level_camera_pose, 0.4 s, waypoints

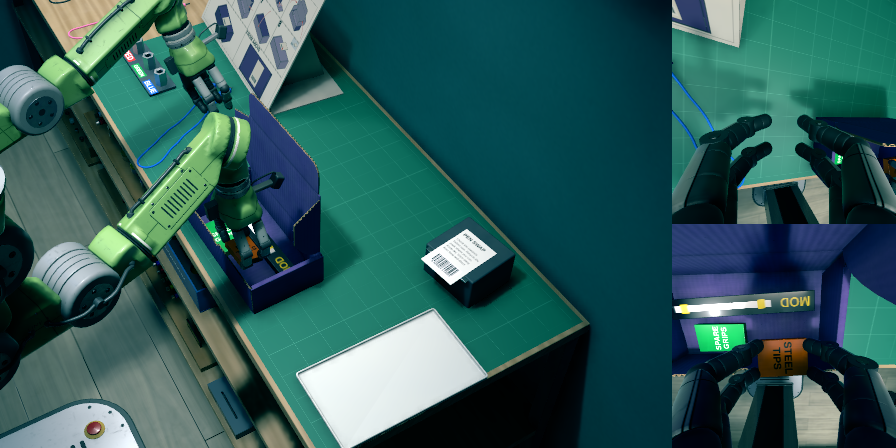R -158 1138 998, 5 100 2, 53 -1 -85, 42, tips 19 -30 145, 18 29 145, -18 34 146, -18 -36 146. L -238 1097 1336, 34 93 -13, 54 -30 -79, 27, tips 19 22 146, 18 -22 146, -18 -22 147, -18 22 147. Base. Camera 2033, 0 73 68, 100 0 0
R460784499505600502553499415042t500500500i500500500m500500500r500500500 L441774584534593487554470421027t500500500i500500500m500500500r500500500 B500500500

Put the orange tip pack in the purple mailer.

R461802502505600503553500415040i500499500m500499500r500501500 L441774584534593487554470421028t500501501i500500501
